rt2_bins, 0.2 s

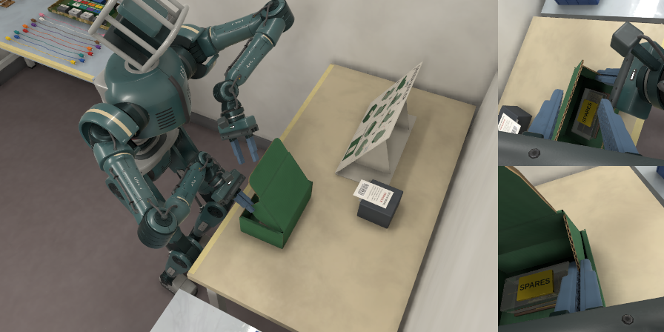R 430 -99 146, 82 -2 -58, -4 -100 -3, 2. L 390 -35 292, 52 -39 -76, -84 -12 -52, 44. Base. Camera 855 -837 1361, -32 56 -77, 89 46 -4

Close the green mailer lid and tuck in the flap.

0 128 128 128 128 128 128 255 137 111 124 132 121 112 154 128 128 128
